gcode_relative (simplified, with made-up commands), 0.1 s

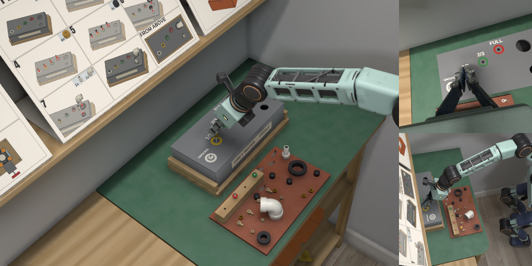R 715 311 942, 50 18 -85, 35 -94 1, 3. Base. Camera -103 726 1871, 64 -28 -71, -49 -87 -10

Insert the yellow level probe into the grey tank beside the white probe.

G91 G1 X-0.4 Y-0.3 Z-1.0 A0.0 B0.0 C0.0 S0.0
